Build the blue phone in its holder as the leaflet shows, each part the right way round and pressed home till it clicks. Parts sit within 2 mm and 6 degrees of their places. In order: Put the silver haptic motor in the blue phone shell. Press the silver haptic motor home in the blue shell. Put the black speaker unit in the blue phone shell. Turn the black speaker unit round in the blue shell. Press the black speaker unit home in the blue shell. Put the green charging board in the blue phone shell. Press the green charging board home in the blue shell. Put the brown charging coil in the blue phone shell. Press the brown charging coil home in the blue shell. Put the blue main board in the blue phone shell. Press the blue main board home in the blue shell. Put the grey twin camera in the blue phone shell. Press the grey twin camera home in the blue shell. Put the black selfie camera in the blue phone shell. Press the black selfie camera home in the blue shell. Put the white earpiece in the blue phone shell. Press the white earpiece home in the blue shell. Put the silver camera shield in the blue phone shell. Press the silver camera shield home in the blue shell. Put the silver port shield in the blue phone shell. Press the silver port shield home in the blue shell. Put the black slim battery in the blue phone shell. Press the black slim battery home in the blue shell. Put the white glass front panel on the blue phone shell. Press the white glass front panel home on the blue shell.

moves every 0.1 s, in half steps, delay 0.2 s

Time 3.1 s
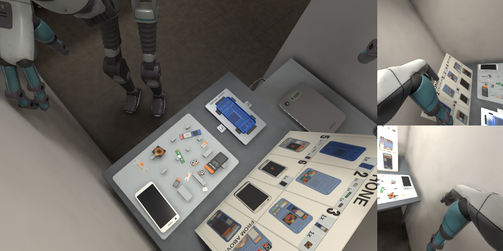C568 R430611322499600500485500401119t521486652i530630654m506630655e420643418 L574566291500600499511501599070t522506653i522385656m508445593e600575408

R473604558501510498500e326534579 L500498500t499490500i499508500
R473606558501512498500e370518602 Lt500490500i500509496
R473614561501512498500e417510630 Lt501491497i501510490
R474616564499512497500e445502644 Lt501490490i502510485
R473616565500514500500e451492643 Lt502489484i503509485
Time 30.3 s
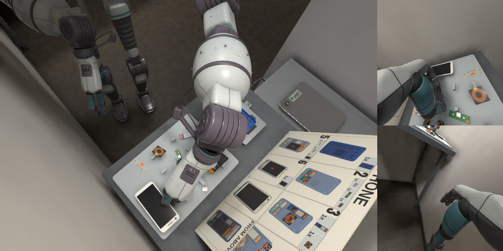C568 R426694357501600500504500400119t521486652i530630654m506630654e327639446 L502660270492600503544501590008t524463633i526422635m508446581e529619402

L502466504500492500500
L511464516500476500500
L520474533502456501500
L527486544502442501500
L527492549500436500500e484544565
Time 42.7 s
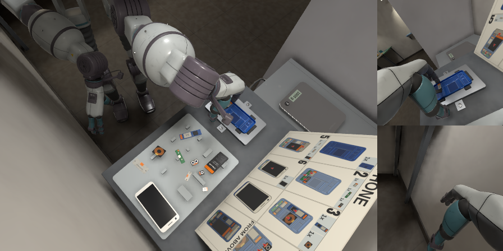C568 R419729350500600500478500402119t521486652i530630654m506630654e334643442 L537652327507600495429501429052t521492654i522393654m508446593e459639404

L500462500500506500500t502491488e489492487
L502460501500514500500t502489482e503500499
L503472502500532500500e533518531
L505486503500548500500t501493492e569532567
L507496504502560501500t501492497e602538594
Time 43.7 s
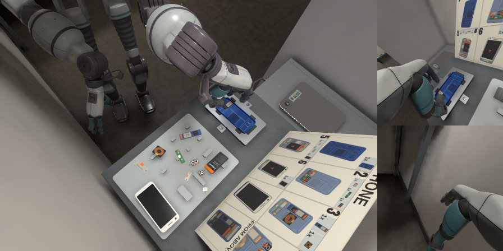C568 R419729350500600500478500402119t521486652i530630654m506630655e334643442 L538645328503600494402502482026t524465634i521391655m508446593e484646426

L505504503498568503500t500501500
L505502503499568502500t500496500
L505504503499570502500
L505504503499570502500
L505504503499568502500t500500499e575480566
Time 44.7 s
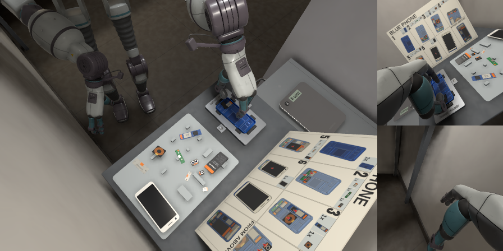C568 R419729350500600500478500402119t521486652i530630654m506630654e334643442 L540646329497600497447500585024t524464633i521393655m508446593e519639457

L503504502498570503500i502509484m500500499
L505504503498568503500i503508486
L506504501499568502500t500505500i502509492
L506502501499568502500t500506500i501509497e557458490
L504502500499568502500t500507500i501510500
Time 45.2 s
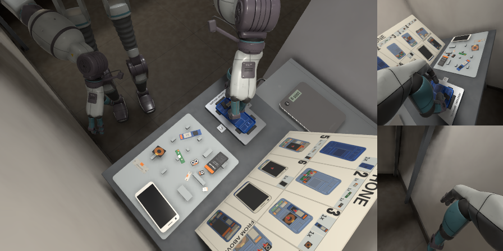C568 R419729350500600500478500402119t521486652i530630654m506630654e334643442 L540647329497600500503500600015t524462633i524408636m508446593e538628461

L504504500500566504500t500503500i500501500
L504504500501562503500t500497499i500500499m500500499
L504502500501554503500t500499500i500502500m500500501
L503500502499542502500t500496501i500504501m500500501
L502500501499528502500t500497501i500504501
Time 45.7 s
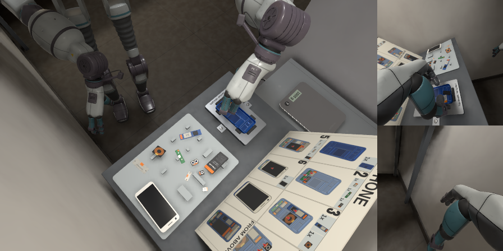C568 R419729350500600500478500402119t521486652i530630654m506630654e335643442 L541648329498600502556500583016t524467633i526416634m508446592e548619455

L500502500t500496500i500504500
L501500498502504501500
Lt500502500i500501500
Lt500500499i500502499m500500499
Lt500501500i500501500m500500499
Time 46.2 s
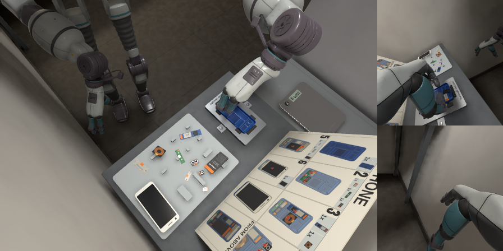C568 R419729350500600500478500402119t521486652i530630654m506630654e334643442 L542648329498600502570500572009t524463633i526422635m508446593e550618452

hold
Lt500498500i500502500m500500499
Lt500498500i500499500m500500501
Li500499500m500500501
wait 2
L499502495504502498500
L499506486510504492500
L498510473514506488500
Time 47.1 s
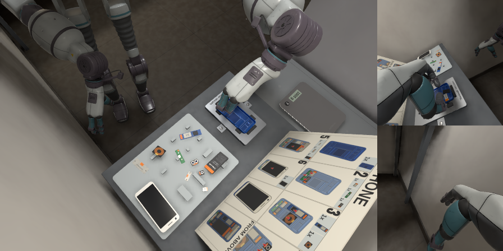C568 R419729350500600500478500402119t521486652i530630654m506630654e334643442 L542648329497600502570500572008t524462633i526422635m509446593e550618451

L497514466517506482500
L495516462520508482500
L497516463520508482500
L498518473515506486500
L498522485508504491500
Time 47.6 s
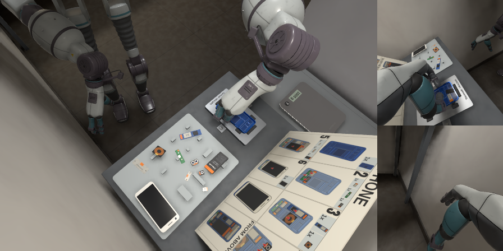C568 R419729350500600500478500402119t521486652i530630654m506630655e335643442 L541652323510598516572481567008t524462633i526422635m509446593e551614436

L500522496
L501516498
L502510501
L501504503
L502500504
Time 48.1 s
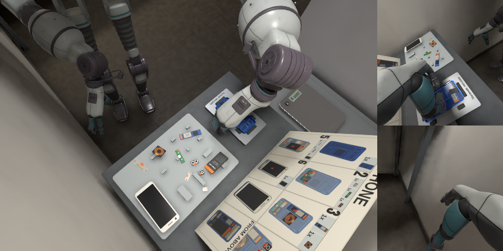C568 R419729350500600500478500402119t521486652i530630654m506630654e334643442 L542656320516596521573474564008t524462633i526422635m509446593e550615432

L502500504
L505502503
L505500503
L505500503
L502500504
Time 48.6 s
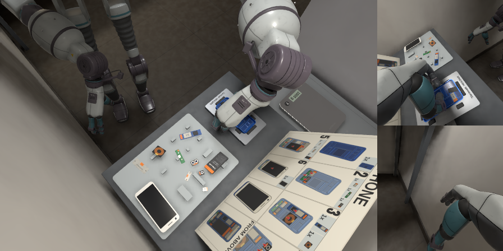C568 R419729350500600500478500402119t521486652i530630654m506630654e334643442 L542657321516596521573474564008t524462633i526422635m509446593e551614433

hold
L502500501
hold
hold
hold
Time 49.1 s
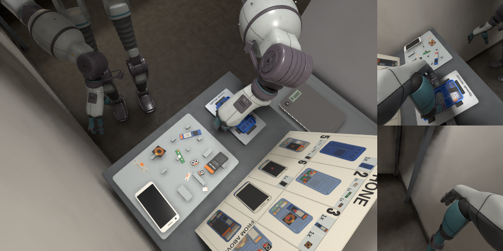C568 R419729350500600500478500402119t521486652i530630654m506630654e334643442 L543657321516596521573474564008t524462633i526422635m509446593e551614433

L498496499t500498500
L496490495t500499500i500501500
L496482495t500497499i500503499m500500497
L498476499501500503500t501495498i501505498m500501496
L499476509503506518500t500500501i500501500m500500501
L500480519506512534500t500501501
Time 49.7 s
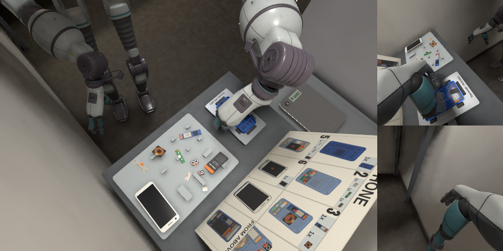C568 R419729350500600500478500402119t521486652i530630654m506630654e334643442 L542653321516597521573474564003t524459632i527424634m509446590e551614432

L503488523506516541500t500499500i500501500m500499501
L501492522506514541500t499500500i500500501m500500501
L501494517507512535500
L499496513507510527500t500501501m500500501
L499498506505506515500
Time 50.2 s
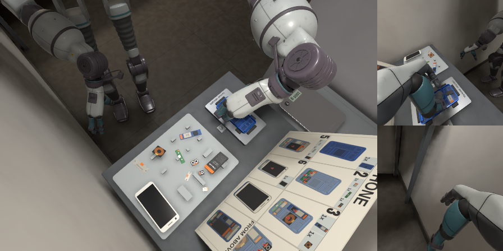C568 R419729350500600500478500402119t521486652i530630654m506630655e334643442 L541650326489596525584496554003t524459633i527424635m509446593e551613431

L498502503503502507500
L500500500
hold
hold
hold
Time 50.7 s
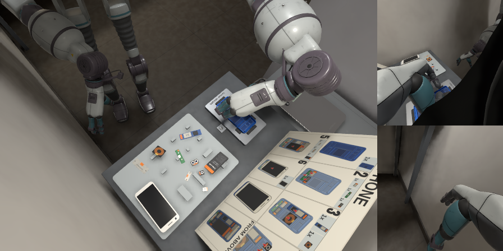C568 R419729350500600500478500402119t521486652i530630654m506630654e334643442 L541650327483595527585500552004t524459634i527424636m509446593e550613429

hold
L496510507
L493522512
L491530515
L494526510
L497520505
L499516502
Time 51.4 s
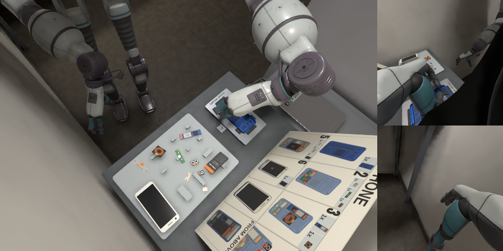C568 R419729350500600500478500402119t521486652i530630654m506630655e334643442 L540654329483595528586500552004t524459634i527424636m509446593e550615432

L500514500
L500510500
hold
hold
Lt500496500i500504500
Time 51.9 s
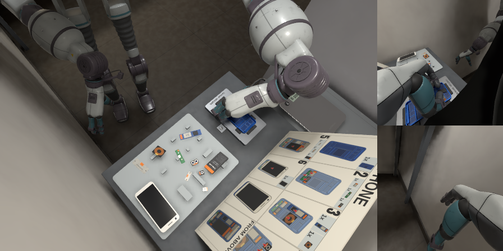C568 R419729350500600500478500402119t521486652i530630654m506630654e334643442 L539657329483595527585500552004t524459633i527424635m509446593e549616432

Lt500495500i501505500
Li501505500
Lt500497500i501505500
Lt500501499i500501499
Lt500498498i500503497m500500498
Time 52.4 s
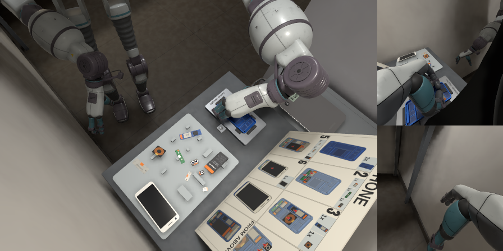C568 R419729350500600500478500402119t521486652i530630654m506630655e334643442 L539657329483595527585500552000t524456633i527429636m509446593e549616432

Lt501495497i501505496m500501496
hold
Lm500500496
Lm500500496
Lm500500496
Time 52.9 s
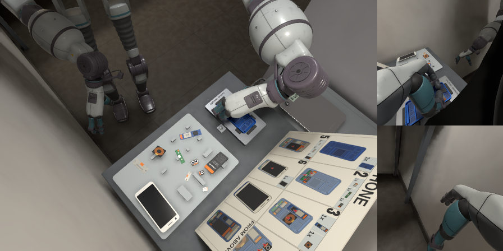C568 R419729350500600500478500402119t521486652i530630654m506630654e334643442 L539657329483595527585500552000t524456633i528429635m509447589e549616432

Lm500500496
hold
Lm500500496
L500498500
L502494501m500499497
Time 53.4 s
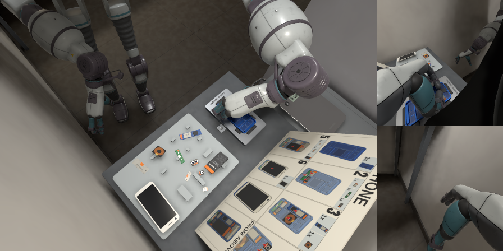C568 R419729350500600500478500402119t521486652i530630654m506630655e334643442 L539657329483595527586500552000t524456632i528429635m509446583e549616432

L502488501
L500484500
L500482500t500494498i500506498m500499499
L500482500
L500484500
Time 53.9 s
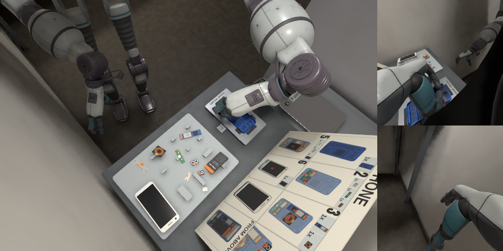C568 R419729350500600500478500402119t521486652i530630654m506630654e334643442 L540654329483595527586500552000t524456633i527429635m509445580e550615432

L498486499
hold
L500496500
hold
hold
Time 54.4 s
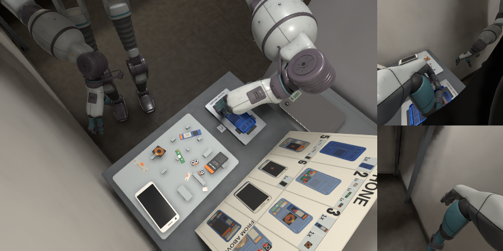C568 R419729350500600500478500402119t521486652i530630654m506630655e334643442 L540651329483595527585500552000t524456633i527429636m509444579e550614432

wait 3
L497492498495498497500e496506507
L492486498488498493500
L485486498478496489500
L481492500472494485500
L478496498466494482500
L478496498465494481500
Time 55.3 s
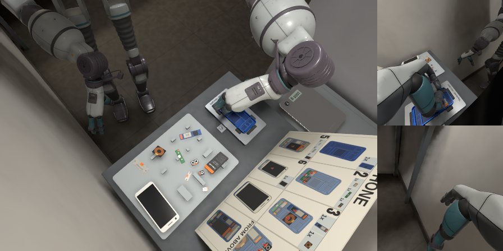C568 R419729350500600500478500402119t521486652i530630654m506630654e334643442 L538649328488598517584501554000t524456633i527429636m509444579e549617438

L477498496465494481500
L477500496463494480500
L474500496464494478500
L476500497464494478500
L476500497466494479500e464528560
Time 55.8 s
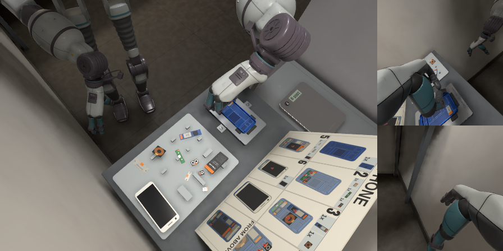C568 R419729350501600500478500402119t521486652i530630654m506630654e334643442 L533649326505599487582504557000t524456633i527429636m509444579e546622454

L477502496466494479500
L475502495464494478500
L475502495465494477500
L474504496465494477500
L475504495465494477500
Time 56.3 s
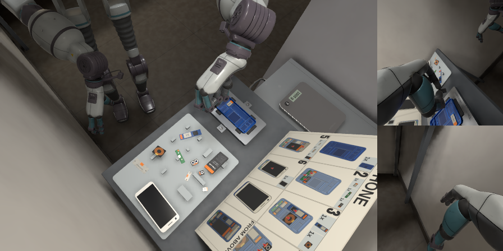C568 R419729350500600500478500402119t521486652i530630654m506630655e334643442 L528648324523588459580506560000t524456633i527429636m509444579e537628468

L475504495465494477500e431534549
L476504493465494477500
L475506495468492476500
L476506493467492473500
L475506492467494473500
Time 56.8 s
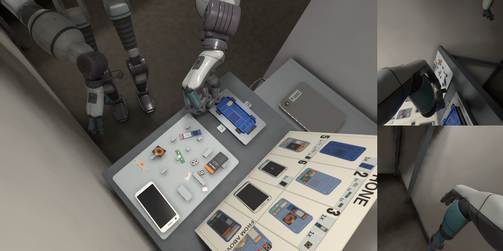C568 R419729350500600500478500402119t521486652i530630654m506630655e334643442 L523648321541567438578509562000t524456633i527429636m509444579e521636480

L475508492467494473500
L476508493466494475500
L477510491469494474500
L476508490469494474500
L477508488469494474500
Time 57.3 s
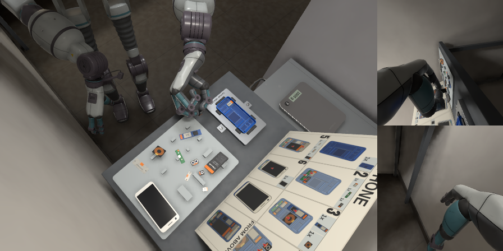C568 R419729350500600500478500402119t521486652i530630654m506630654e334643442 L517648319557537426576510564000t524456633i527429636m509444579e503641487

L478512489469494474500
L482516491472494476500
L487526495481496484500
L492530498
L498522499498500496500
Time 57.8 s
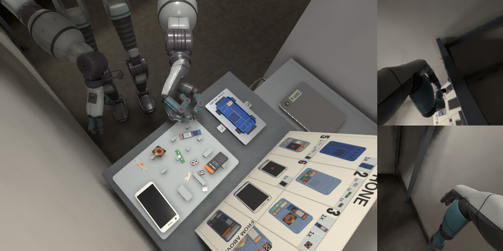C568 R419729350500600500478500402119t521486652i530630654m506630654e334643442 L513649317565505424575510565000t524456633i527429636m509444579e489644488

hold
hold
hold
hold
hold
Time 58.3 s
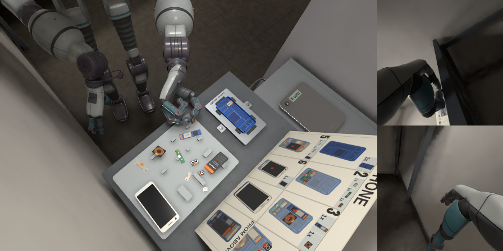C568 R419729350500600500478500402119t521486652i530630654m506630654e334643442 L512652316565502424575510565000t524456633i527429636m509444579e489645488

hold
L500502500
L500506500
L500508500
hold
L500504500
L500504500
Lt502494497
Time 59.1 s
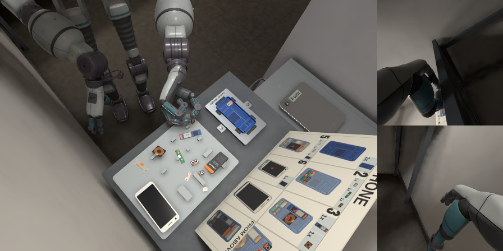C568 R419729350500600500478500402119t521486652i530630654m506630654e334643442 L512653316565502424575510565000t524456633i527429636m509444579e489645488

hold
hold
L500502500
L500504500
hold
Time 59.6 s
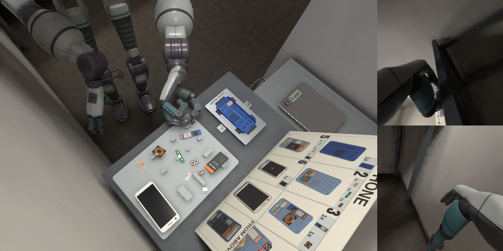C568 R419729350500600500478500402119t521486652i530630654m506630655e334643442 L512654316565502424575510565000t524456633i527430636m509444579e489645488

hold
L500504500t501497499i501503499
L499504502t501500500i500501500
Lt500501500i500499500
L499500502500498500500
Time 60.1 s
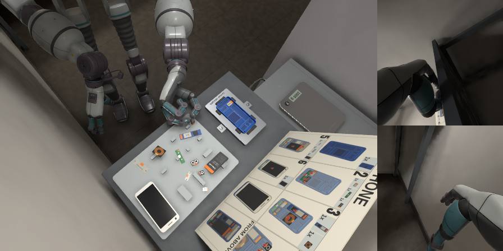C568 R419729350500600500478500402119t521486652i530630654m506630654e334643442 L512654317565502424575510565000t524456633i527429636m509444579e489644488

Lt500502500i500498500
Lt500504500i499494500m500501506
Lt500507500i499492500m500502509
Lt500505500m500502509
Lm500500507
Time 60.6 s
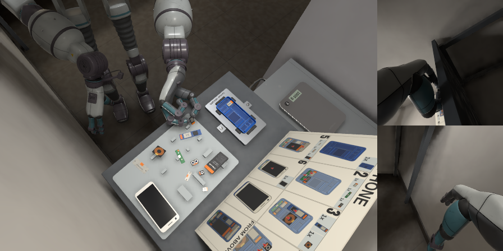C568 R419729350500600500478500402119t521486652i530630654m506630654e334643442 L512654317566502425575510566004t524460633i527425636m509445583e487645488

Lm500499505
Li500500499
L500494500502500501500t500496500i500503500
L500478500502500504500t500496499i500503499
L501466498506500506500t499500500i500501500
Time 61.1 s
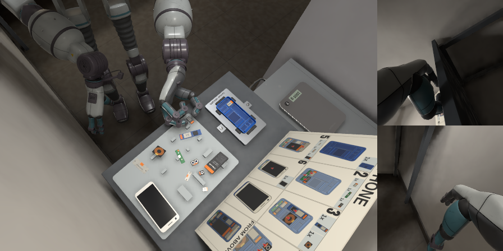C568 R419729350500600500478500402119t521486652i530630654m506630654e334643442 L512654317566503425575510566010t524464633i526421635m509446592e487645488

L501468498515500514500t500499500i500501500
L501480498524500522500i500502499e494504487
L501488498529500526500t500501500i500501500
L501494498529500526500t500499500
L501496498530500525500
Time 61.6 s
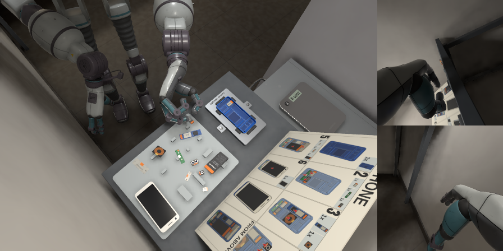C568 R419729350500600500478500402119t521486652i530630654m506630654e334643442 L512649317565519426574510567005t524460633i526424635m509446592e487645486

L503496499531500526500
L504494498530498527500e504510451
L504496498530498527500
L503496495530500527500
L505494496530500527500e523504439
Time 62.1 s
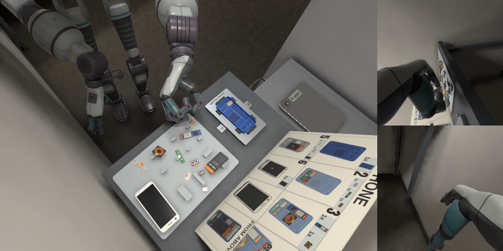C568 R419729350500600500478500402119t521486652i530630654m506630654e334643442 L512649317557550435571509570005t524460633i526424635m509446592e488647476

L505496496530498527500
L503498495530498527500
L506498494530498527500
L508498495530500527500
L508498495530500527500
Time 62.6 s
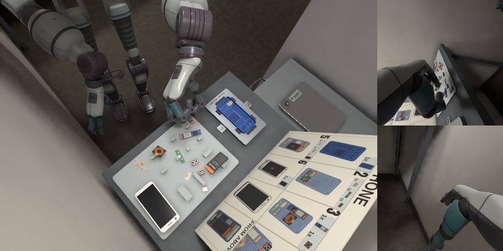C568 R419729350500600500478500402119t521486652i530630654m506630654e335643442 L512650317543576452569507572005t524460633i526424635m509446592e494648461

L508498495530500527500e529492429
L507498492530498527500
L505500491530498527500
L507500492530500527500
L506500494530500527500
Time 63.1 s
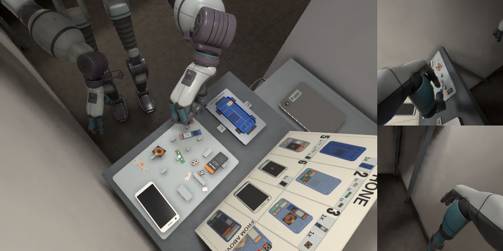C568 R419729350500600500478500402119t521486652i530630654m506630655e335643442 L513650316523594474567504574005t524460633i526424635m509446592e501646445

L508500495529500526500
L506500494527498525500
L505502496521500520500e508490456
L502500497515500514500
hold
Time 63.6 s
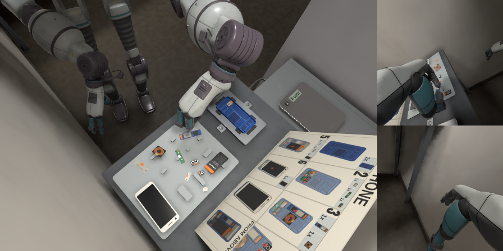C568 R419729350500600500478500402119t521486652i530630654m506630655e335643442 L513651316501600497566501575005t524460633i526424635m509446592e506642431

hold
hold
hold
hold
hold
hold
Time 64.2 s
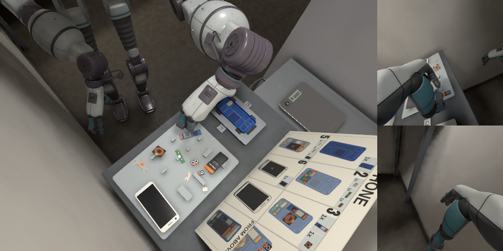C568 R419729350500600500478500402119t521486652i530630654m506630654e334643442 L513651316497600502567500575005t524460633i526424635m509446592e506642429

L491514507502500504500
L486528512506502506500
L485538514506502506500
L488532509504502505500
L492528505
L497520501
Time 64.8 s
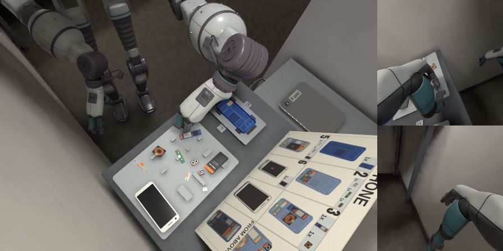C568 R419729350500600500478500402119t521486652i530630654m506630654e334643442 L511657319494600506567500574005t524460633i526424635m509446592e505643431

L500516500
L500512500
L500508500
hold
hold
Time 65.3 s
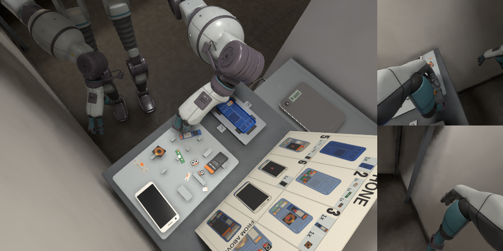C568 R419729350500600500478500402119t521486652i530630654m506630654e334643442 L510660319493600506568501574005t524460633i526424635m509446592e504643432

hold
Lt500497500i500503500
L500502500t500496500i500505500
hold
Lt500497500i500505500
Lt500497500i501504500
Lt500497500i501504500
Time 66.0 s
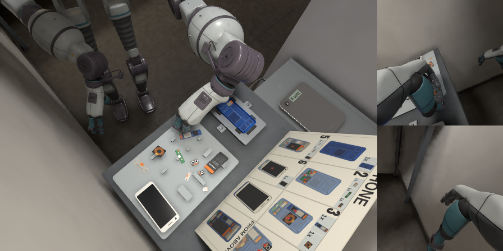C568 R419729350500600500478500402119t521486652i530630654m506630654e334643442 L510660318493600506567501574000t524456633i527428635m509446592e504643432

Lt500500499i500501499
Lt500497498i500504498m500500497
Lt501495497i501506497m500501496
Lt501494497i501506497m500500496
L502500501t501493497i501507497m500500496
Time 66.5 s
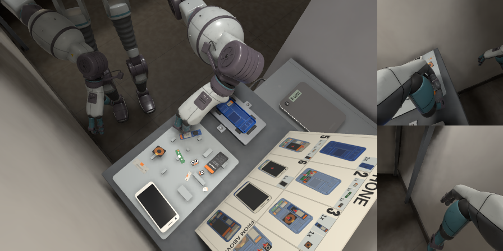C568 R419729350500600500478500402119t521486652i530630654m506630654e334643442 L510660318493600506568501574000t524456633i527429635m509446590e504643432

L502496501m500500496
L502486501m500500496
L502474501500502500500m500500496e501496491
L508466502500512500500e517488482
L518464506500530500500m500500496e563472484
